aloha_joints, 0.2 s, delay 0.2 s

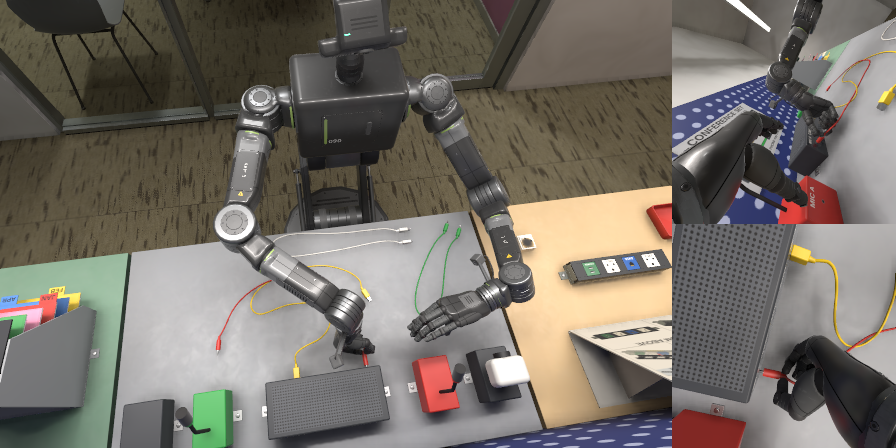R joints 89 17 -92 67 -98 72 -18, 631 -30 852, 36 66 -66, -15 -66 -74, 0, tips 18 35 107, 19 57 108, 6 44 74, -10 40 66, -22 39 59. L joints 56 29 -28 74 -76 66 99, 615 117 965, 43 -53 -73, 8 83 -55, 96, tips 15 12 123, 21 -106 124, 4 -106 125, -13 -107 122, -28 -104 102. Torso joints 244. Base. Camera 744 -143 1851, -44 8 -90, 14 99 2
[0.984, 0.508, -0.480, 1.298, -1.326, 1.155, 1.728, 1.00, 0.015, 0.012, 0.123, 0.021, -0.106, 0.124, 0.004, -0.106, 0.125, -0.013, -0.107, 0.122, -0.028, -0.104, 0.102, 1.551, 0.303, -1.598, 1.168, -1.713, 1.250, -0.320, 0.00, 0.018, 0.035, 0.107, 0.019, 0.057, 0.108, 0.006, 0.044, 0.074, -0.010, 0.040, 0.066, -0.022, 0.039, 0.059, 0.244, 0.000, 0.000, 0.000]

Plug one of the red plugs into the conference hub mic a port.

[0.984, 0.508, -0.480, 1.298, -1.326, 1.156, 1.728, 1.00, 0.015, 0.012, 0.123, 0.021, -0.106, 0.124, 0.004, -0.106, 0.125, -0.013, -0.107, 0.122, -0.028, -0.104, 0.102, 1.551, 0.303, -1.598, 1.168, -1.713, 1.249, -0.319, 0.00, 0.019, 0.041, 0.103, 0.020, 0.049, 0.104, 0.006, 0.044, 0.072, -0.010, 0.040, 0.064, -0.021, 0.039, 0.057, 0.244, 0.000, 0.000, 0.000]
